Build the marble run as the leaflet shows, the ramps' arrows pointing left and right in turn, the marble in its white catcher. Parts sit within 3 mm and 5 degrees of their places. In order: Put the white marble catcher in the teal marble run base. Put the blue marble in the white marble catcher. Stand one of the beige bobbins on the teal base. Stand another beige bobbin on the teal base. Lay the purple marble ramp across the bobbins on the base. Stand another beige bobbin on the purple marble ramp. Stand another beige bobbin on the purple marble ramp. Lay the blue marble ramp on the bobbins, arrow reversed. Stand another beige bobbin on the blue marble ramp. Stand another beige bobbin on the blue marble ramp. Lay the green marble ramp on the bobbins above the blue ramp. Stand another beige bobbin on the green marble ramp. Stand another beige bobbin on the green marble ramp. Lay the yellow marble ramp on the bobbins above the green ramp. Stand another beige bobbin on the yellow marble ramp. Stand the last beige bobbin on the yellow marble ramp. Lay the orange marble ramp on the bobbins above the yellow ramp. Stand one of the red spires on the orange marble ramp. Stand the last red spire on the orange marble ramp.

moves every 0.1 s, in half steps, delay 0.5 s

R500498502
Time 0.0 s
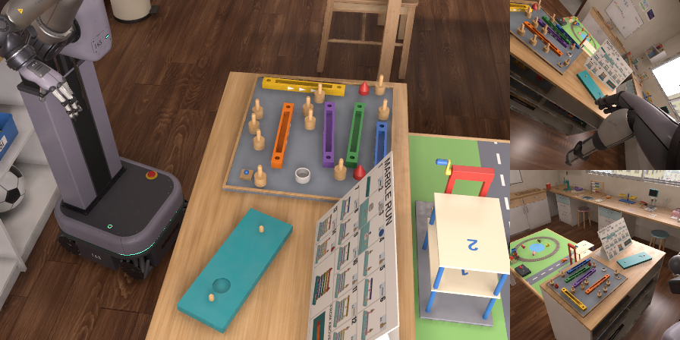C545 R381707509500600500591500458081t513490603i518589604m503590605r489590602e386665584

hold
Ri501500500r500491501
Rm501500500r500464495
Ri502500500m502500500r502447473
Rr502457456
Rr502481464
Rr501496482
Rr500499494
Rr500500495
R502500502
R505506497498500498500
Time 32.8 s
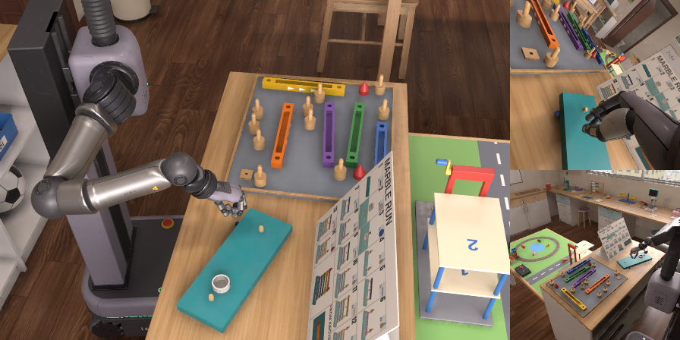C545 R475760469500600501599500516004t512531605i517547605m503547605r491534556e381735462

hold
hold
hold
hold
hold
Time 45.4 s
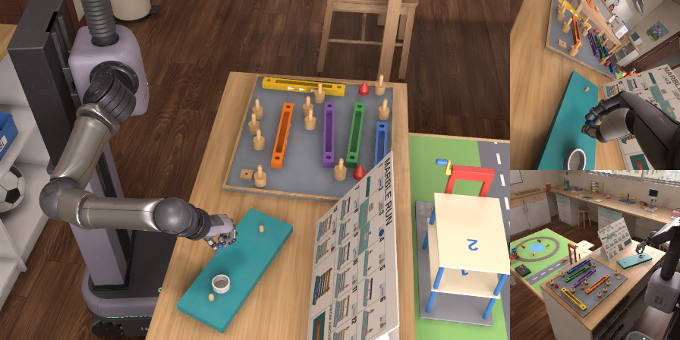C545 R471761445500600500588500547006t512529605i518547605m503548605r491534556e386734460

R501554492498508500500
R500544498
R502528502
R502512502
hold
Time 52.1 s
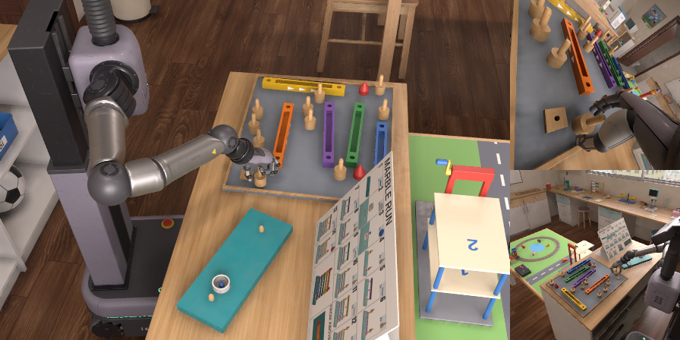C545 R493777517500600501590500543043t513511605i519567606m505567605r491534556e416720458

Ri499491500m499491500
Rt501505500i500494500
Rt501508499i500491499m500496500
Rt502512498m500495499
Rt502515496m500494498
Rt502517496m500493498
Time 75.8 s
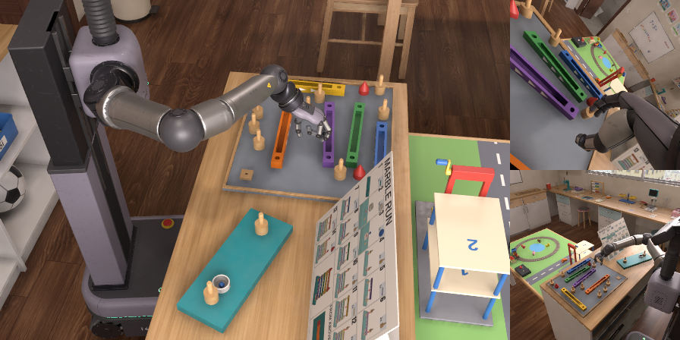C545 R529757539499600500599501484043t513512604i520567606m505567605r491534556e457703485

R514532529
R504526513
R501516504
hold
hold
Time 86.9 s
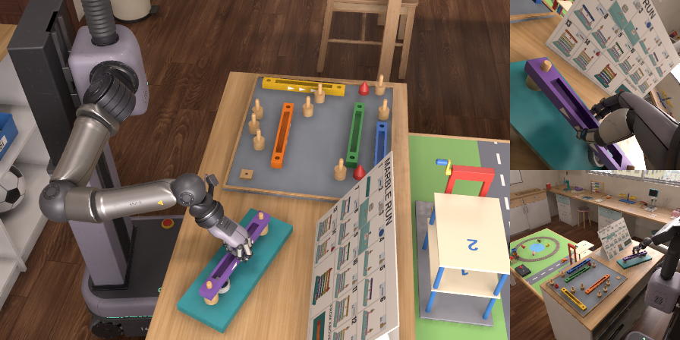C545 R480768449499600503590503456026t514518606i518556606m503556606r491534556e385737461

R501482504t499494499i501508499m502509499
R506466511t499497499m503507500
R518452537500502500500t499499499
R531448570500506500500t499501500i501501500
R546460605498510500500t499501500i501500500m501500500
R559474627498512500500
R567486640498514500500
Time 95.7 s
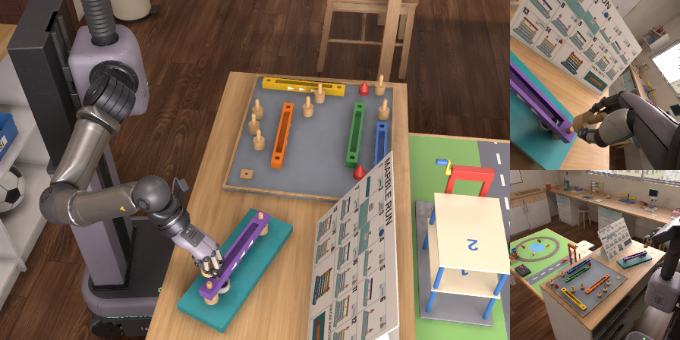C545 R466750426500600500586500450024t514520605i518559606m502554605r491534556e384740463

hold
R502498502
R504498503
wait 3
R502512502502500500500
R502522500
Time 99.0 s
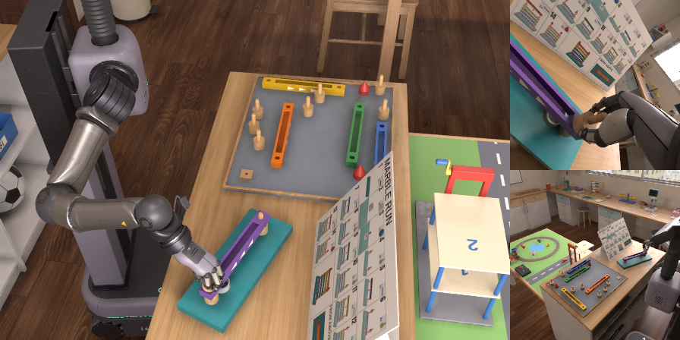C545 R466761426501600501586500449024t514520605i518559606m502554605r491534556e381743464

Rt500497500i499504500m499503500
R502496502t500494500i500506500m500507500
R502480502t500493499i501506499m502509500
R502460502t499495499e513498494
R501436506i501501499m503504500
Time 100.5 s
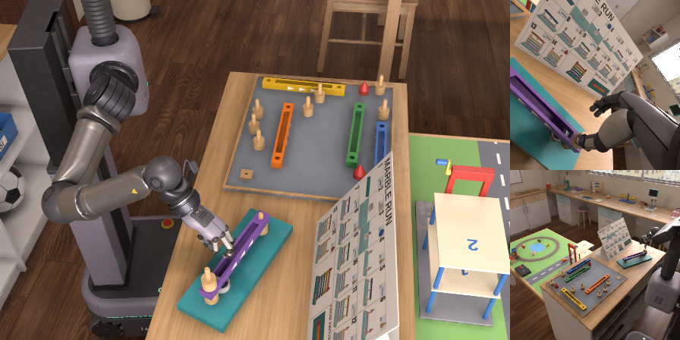C545 R473746442500600501585500447043t513511605i520567605m505567605r491534556e388737461

R544514655502510498500
R536516658502510498500
R527516658502510498500
R519516661500508500500
R513516662500508500500
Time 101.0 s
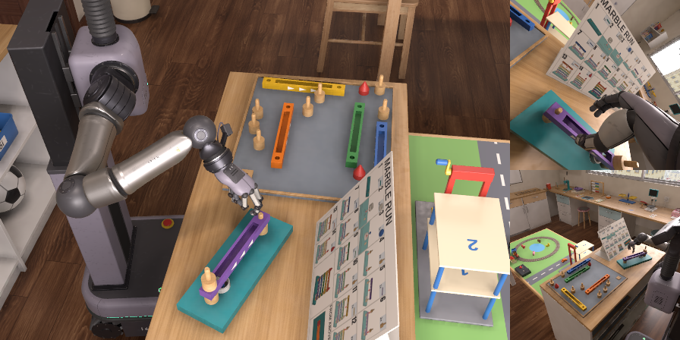C545 R487749473500600500581500442043t513512605i520567605m505567605r491534556e402726457

R505514661500508500500
R499514660500510500500
R495514659500510500500e630448610
R494516655500508500500
R494522639502506500500
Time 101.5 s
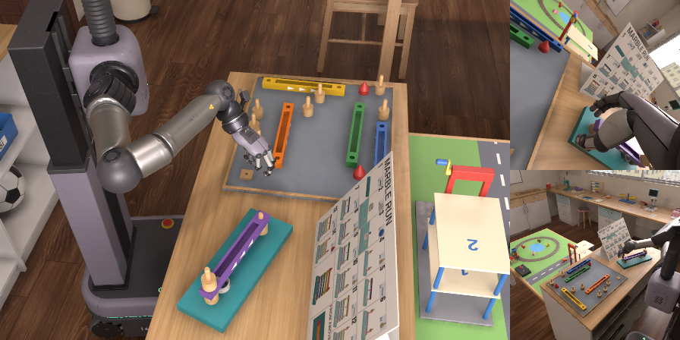C545 R493752508500600500577500436043t513511605i520567605m505567605r491534556e429709462

R494526616502506498500e570472606
R495532582e548482583
R496536550
R498532524
R498524510
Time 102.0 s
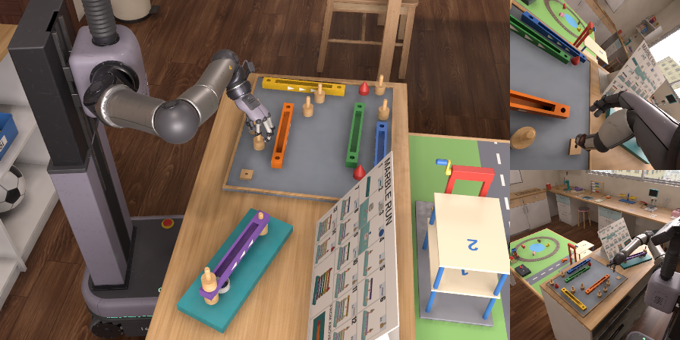C545 R492756541500600499573500431043t513512605i520567605m505567605r491534556e456697486

hold
hold
hold
hold
hold
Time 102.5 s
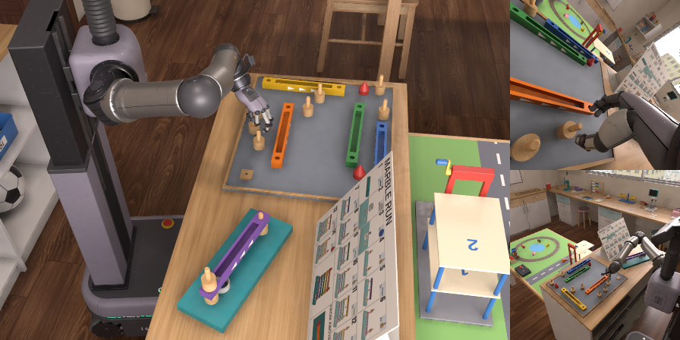C545 R492763552500600500571500430043t513512605i520567605m505567605r491534556e463696498

hold
hold
R498500500
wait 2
R498498502
hold
R498500502
R500514502
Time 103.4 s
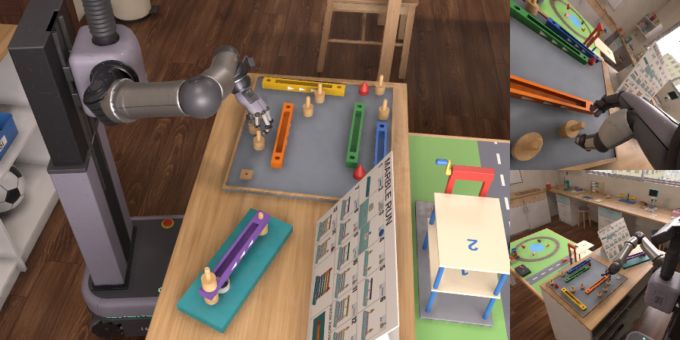C545 R492764552500600500571500430043t513512605i520567605m505567605r491534556e463696498

R500532502
R500550502
R500560502
R500558502e515532510
R498546502e511528506
R498526502
hold
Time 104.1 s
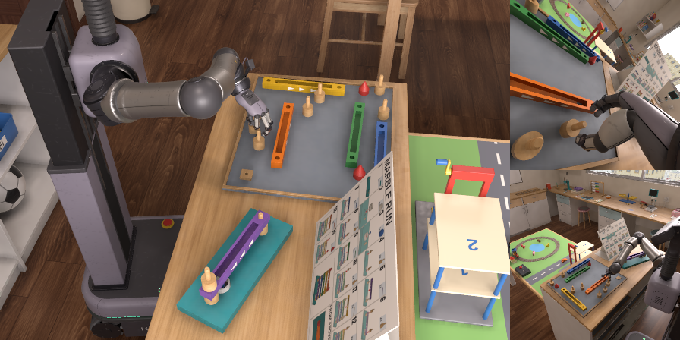C545 R492767552501600500571500430043t513512605i520567605m505567605r491534556e464698499

hold
hold
Rt501507500i498494500m498494500
Rt501511500i498492500m498492500
Rt501510500i499492500m499492500
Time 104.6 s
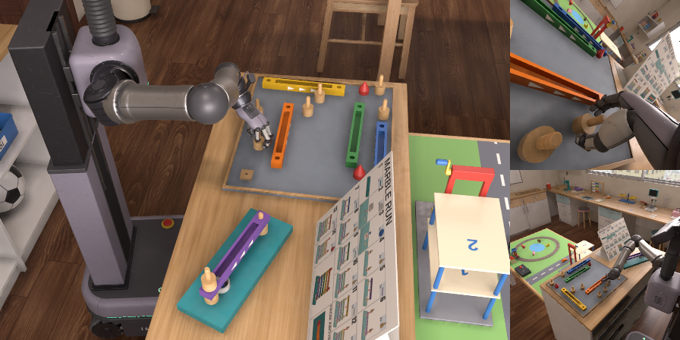C545 R492777552500600500571500430043t513512605i520567605m505567605r491534556e466703500

Ri500493500m500493500
Rt501505500i500492500
Rt501508499i499492499m500493499
Rt501512498i499490499m500492499
R500500502t501516496m500491498
Rt501518496m500491497
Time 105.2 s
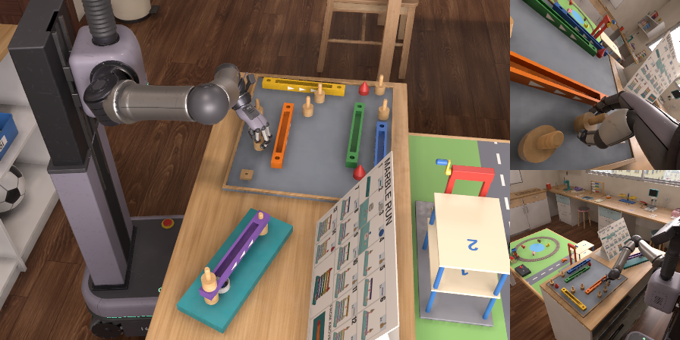C545 R492777552500600500571500430028t514520605i518561606m503559605r491534556e466703500

Rt501520495m501492496
hold
hold
R500484502
R500466502
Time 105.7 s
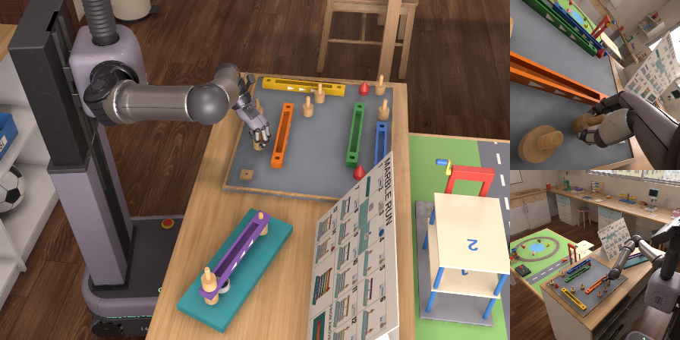C545 R492777552501600500571500430025t514519605i518558607m503555606r491534556e466703500

R500438502
R498418500e480462487
R499412492e474462476
R500418476500496502500e466470460
R501432441500490502500e447480427
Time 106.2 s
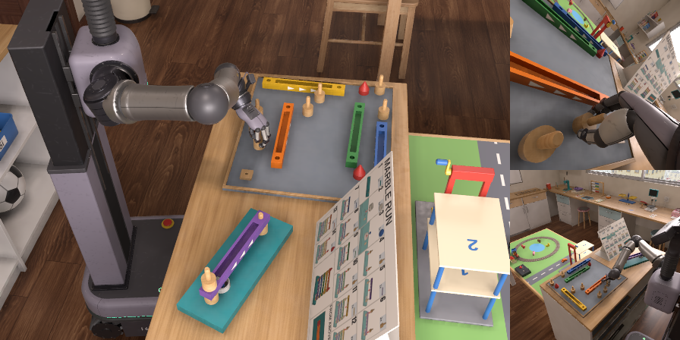C545 R492776552500600500571500430025t514519605i518558607m503555606r491534556e466702500

R501446405500486502500e425496397
R502460375498480500500e401518373
R503472357498478500500
R502478350500476500500
R502482348500476500500
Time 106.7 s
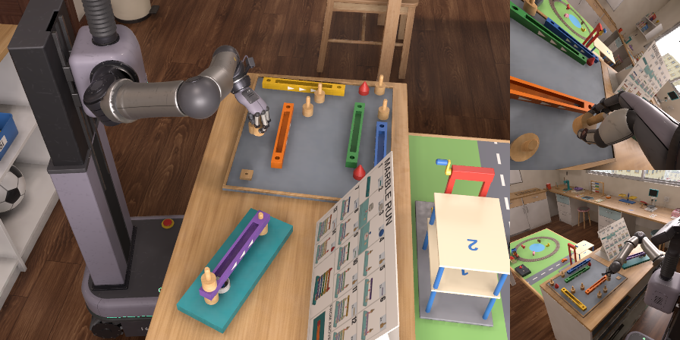C545 R492760549500600500572500431025t514519605i518558607m503556606r491534556e459694493

R502482348500476500500
R502484348498476500500
R504484351498476500500
R503486357498478500500
R502488373498480500500
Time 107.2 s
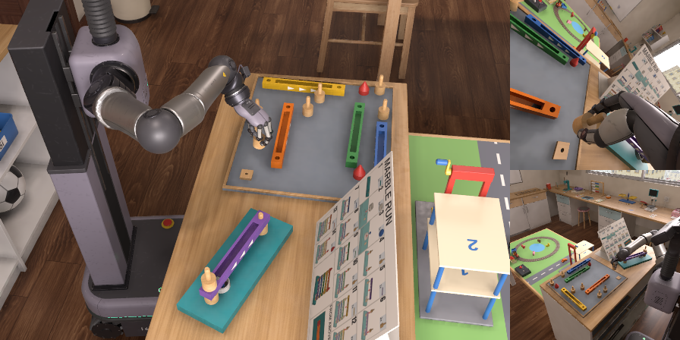C545 R493752521500600500582501443025t514519605i518558607m503556606r491534556e433703466

R501492393498482500500
R501500419498486500500
R501506441498490500500
R501516466
R501522484
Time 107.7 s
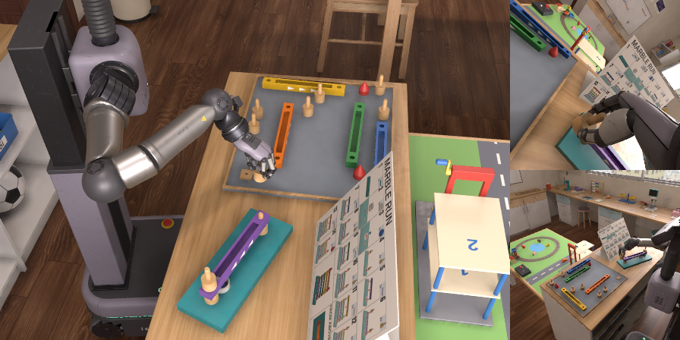C545 R494749488500600501591500458025t514519605i518558607m503556606r491534556e409722457

R500518498
R500510502
hold
hold
hold
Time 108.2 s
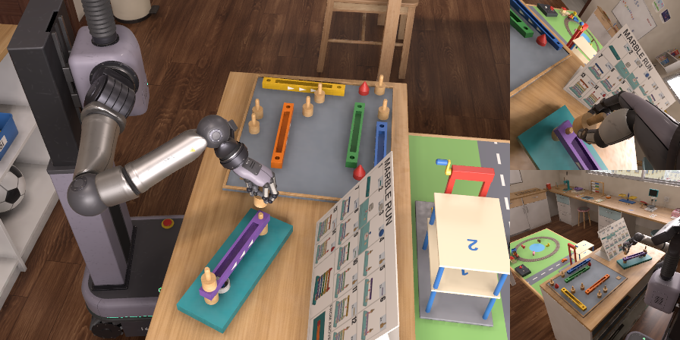C545 R494750473500600500594500466025t514519605i518558607m503556606r491534556e403728457

hold
hold
R502498502
hold
hold
hold
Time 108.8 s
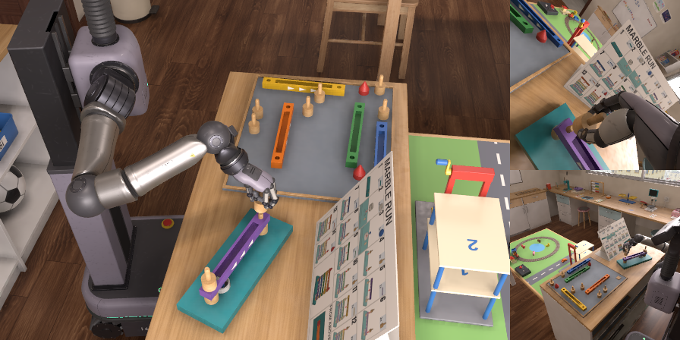C545 R494752473500600500594500466025t514519605i518558607m503556606r491534556e403728457

R499510504505500497500
R497520504509500495500
R495524503509500495500
R498518502
hold
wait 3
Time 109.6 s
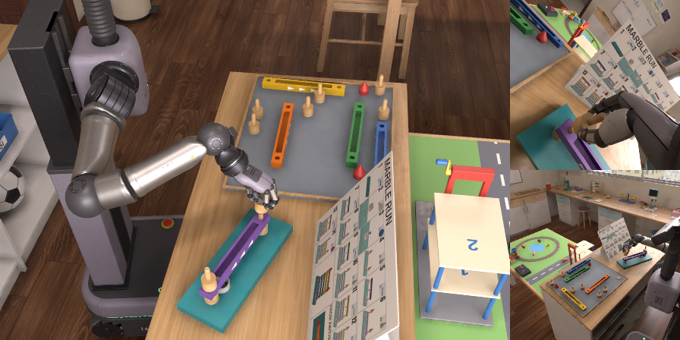C545 R494754473502600503594499466025t514519605i518558607m503556606r491534556e401730457

R500500500
R500504500e498494500
R500508500
R500512500
R500512502
R500514502
R500512502
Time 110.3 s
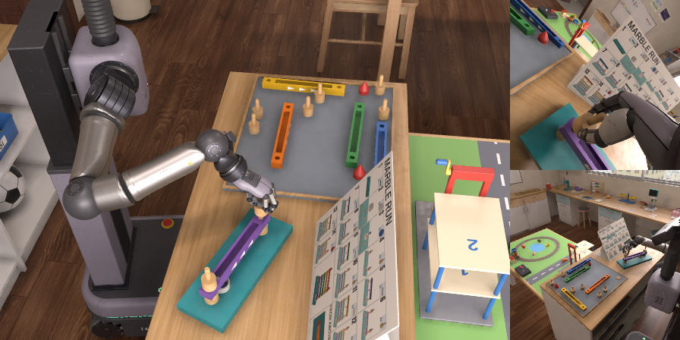C545 R494756473502600504594499466025t514519605i518558607m503556606r491534556e401731457

R500514502
R500514502
R500514502
hold
R500498502
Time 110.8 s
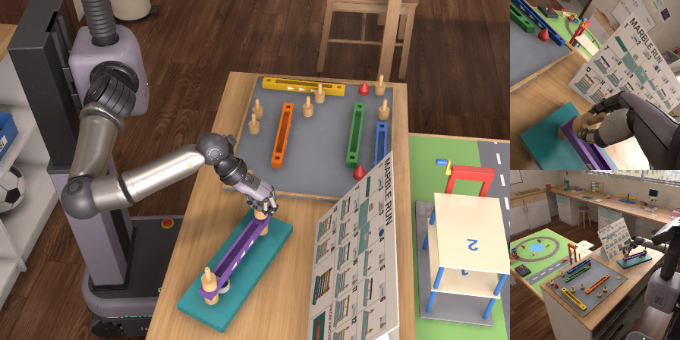C545 R494759473502600504594499466025t514519605i518558607m503556606r491534556e400730457

hold
hold
hold
hold
R502500502
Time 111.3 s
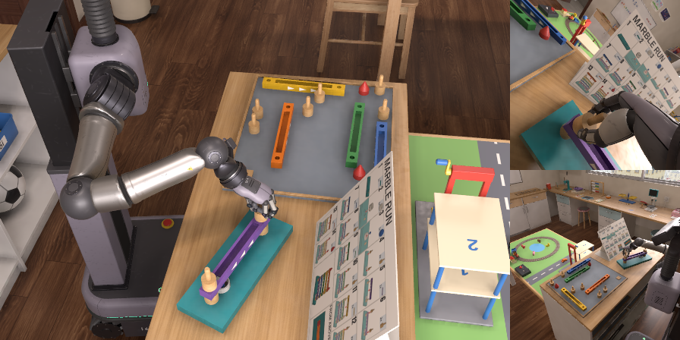C545 R494761473503600504594499466025t514519605i518558607m503556605r491534556e399731457

Rt498504499i499492498m500500499
Rt499502500i500496500m500500499
Rt501500500i500501500m500499500
Rt501500500i500503500m500501500
Rt501499499i500504499m500503500
Rt500497500i499504500m500504500
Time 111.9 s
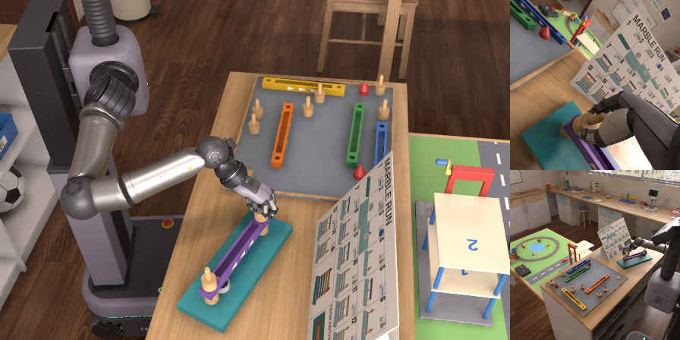C545 R494761473503600504594499466025t514519605i518558607m503556605r491534556e399731457

R500498502t500492499i500510499m500509500
R500488502t499494499i501508499m501508500
R500476502t499497500i502504499
R500454502t499500500m502502500
R500434502i501499500
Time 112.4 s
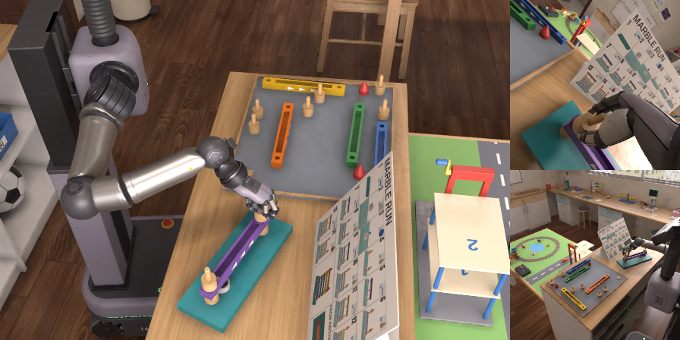C545 R494761473502600504594499466032t514516605i518561607m503559605r491534556e399731457

R500424502
R500424502498500502500
R501436504495500503500
R501450504493500505500
R501468504493500505500
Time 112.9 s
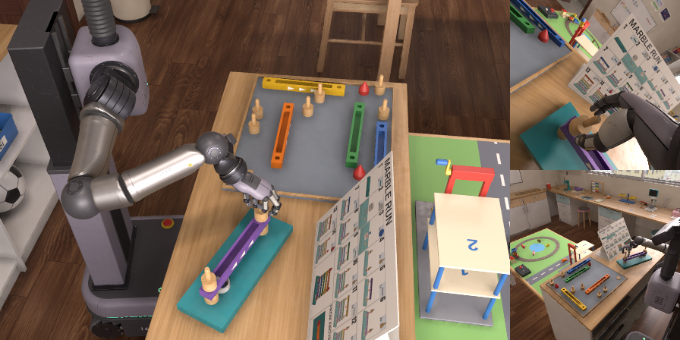C545 R494754473503600504594499466044t513511605i519568606m505567605r491534556e401730457

hold
R500494502
hold
hold
hold
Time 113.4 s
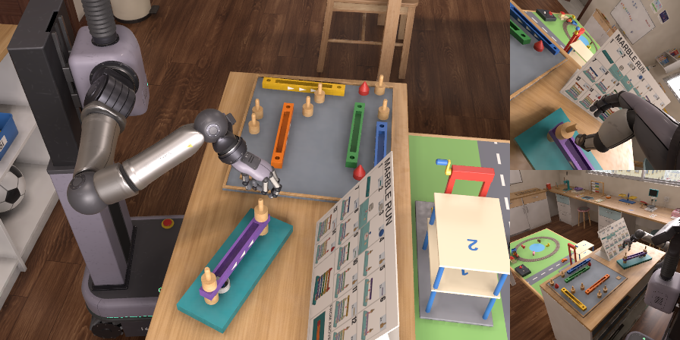C545 R494742473500600501594500466044t513511605i519568606m505567605r491534556e405725457

B499500506
B497500519
B494500535
B491500550
B490500561
B489500567
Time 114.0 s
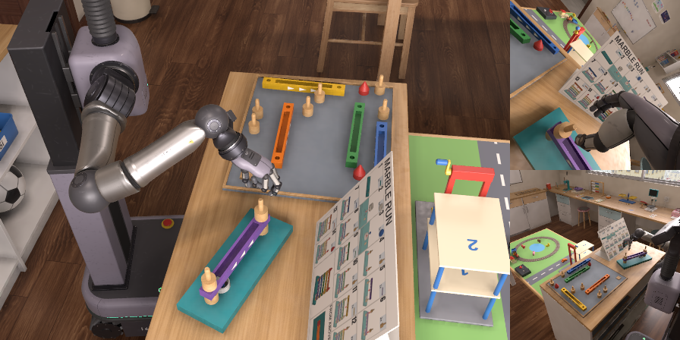C545 R494741474500600500594500466044t513511605i519568606m505567605r491534556e406725457

B488500568
B489501565
B491500557
B493500545
B495500530
